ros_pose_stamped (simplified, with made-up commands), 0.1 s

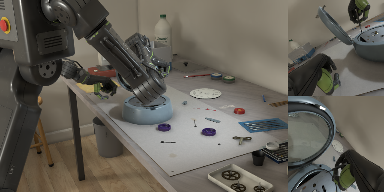R 502 -151 116, 8 -6 -99, 99 -9 9, 0, tips 16 36 106, 19 54 108, 7 45 62, -11 43 56, -22 42 51. L 450 78 26, 22 -29 -93, -91 29 -31, 3, tips 17 -34 107, 18 -60 107, 6 -43 74, -10 -40 66, -21 -39 59. Base. Camera -620 -997 554, 73 60 -33, 62 -78 -4
right_pose: {position: {x: 0.5021, y: -0.1508, z: 0.1162}, orientation: {x: 0.737, y: 0.674, z: 0.012, w: 0.049}}
right_gripper: {position: 0.0000}
right_thumb: {thumb_x: 0.0164, thumb_y: 0.0364, thumb_z: 0.1065}
right_index: {index_x: 0.0189, index_y: 0.0537, index_z: 0.1080}
right_middle: {middle_x: 0.0068, middle_y: 0.0451, middle_z: 0.0621}
right_ring: {ring_x: -0.0106, ring_y: 0.0429, ring_z: 0.0558}
right_little: {little_x: -0.0218, little_y: 0.0419, little_z: 0.0511}
left_pose: {position: {x: 0.4496, y: 0.0782, z: 0.0258}, orientation: {x: -0.566, y: 0.803, z: -0.187, w: 0.007}}
left_gripper: {position: 0.0026}
left_thumb: {thumb_x: 0.0174, thumb_y: -0.0339, thumb_z: 0.1066}
left_index: {index_x: 0.0183, index_y: -0.0596, index_z: 0.1074}
left_middle: {middle_x: 0.0061, middle_y: -0.0434, middle_z: 0.0742}
left_ring: {ring_x: -0.0100, ring_y: -0.0402, ring_z: 0.0662}
left_little: {little_x: -0.0214, little_y: -0.0393, little_z: 0.0594}
base: {forward: 0.0000, left: 0.0000, turn_left: 0.000}

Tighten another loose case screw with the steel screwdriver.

right_pose: {position: {x: 0.5016, y: -0.1511, z: 0.1142}, orientation: {x: 0.783, y: 0.619, z: 0.007, w: 0.050}}
right_thumb: {thumb_x: 0.0214, thumb_y: 0.0557, thumb_z: 0.0943}
right_index: {index_x: 0.0233, index_y: 0.0348, index_z: 0.0941}
right_middle: {middle_x: 0.0068, middle_y: 0.0452, middle_z: 0.0626}
right_ring: {ring_x: -0.0099, ring_y: 0.0432, ring_z: 0.0555}
right_little: {little_x: -0.0218, little_y: 0.0420, little_z: 0.0508}
left_pose: {position: {x: 0.4497, y: 0.0784, z: 0.0256}, orientation: {x: -0.566, y: 0.803, z: -0.187, w: 0.007}}
left_gripper: {position: 0.0029}
left_thumb: {thumb_x: 0.0173, thumb_y: -0.0337, thumb_z: 0.1067}
left_index: {index_x: 0.0182, index_y: -0.0598, index_z: 0.1075}
left_middle: {middle_x: 0.0060, middle_y: -0.0433, middle_z: 0.0734}
left_little: {little_x: -0.0211, little_y: -0.0393, little_z: 0.0595}
base: {forward: 0.0000, left: 0.0001, turn_left: 0.000}
